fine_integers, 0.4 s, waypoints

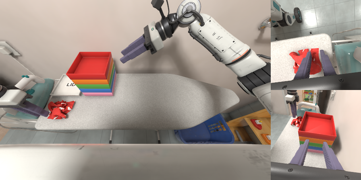R 498 50 1099, 0 82 -58, 100 0 0, 44. L 294 440 932, 0 -4 -100, 2 100 -4, 28. Base. Head 0 55. Camera 142 0 1342, 57 0 -82, 0 -100 0
49814,5038,109884,-16427,-16454,-8522,4423,29368,44011,93155,-261,-31395,647,2815,0,0,0,8,9588

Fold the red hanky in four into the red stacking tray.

49814,5044,109876,-16426,-16453,-8520,4423,29671,43696,89215,-2006,-31331,773,2815,17,-3,0,-6,9576
